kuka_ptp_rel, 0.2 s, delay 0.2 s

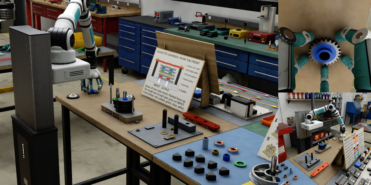R joints -45 59 90 0 31 13, 459 404 7, 0 0 -100, 85 53 0, 72, tips 0 -44 147, 42 -13 147, 26 36 146, -26 35 146, -41 -13 146. Torso joints 839. Base. Camera -803 -1834 817, 56 77 -31, 81 -59 2

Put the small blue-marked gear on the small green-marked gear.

PTP_REL {A1 0.00, A2 0.03, A3 -0.05, A4 0.00, A5 0.03, A6 0.00}
GRIP(57.8)
SET_thumb({thumb_x 0.0, thumb_y 2.2, thumb_z -0.9})
SET_index({index_x -2.5, index_y 1.4, index_z 0.0})
SET_middle({middle_x -1.5, middle_y -1.9, middle_z 0.0})
SET_ring({ring_x 1.4, ring_y -1.9, ring_z 0.0})
SET_little({little_x 1.6, little_y 0.5, little_z 0.0})
